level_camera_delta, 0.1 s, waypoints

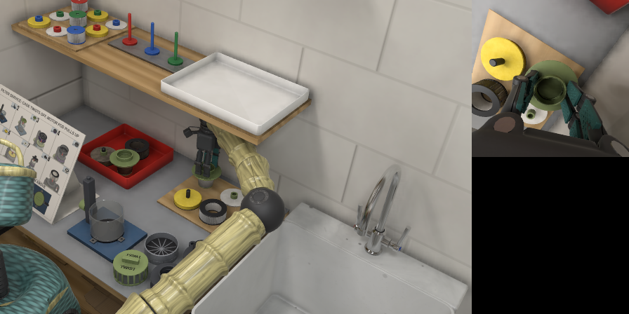R 16 1175 1571, 1 100 -1, 38 0 92, 54. Base. Camera 1261, 6 58 81, 100 -10 0

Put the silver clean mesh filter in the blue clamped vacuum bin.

R492486496500500500492 B500500500
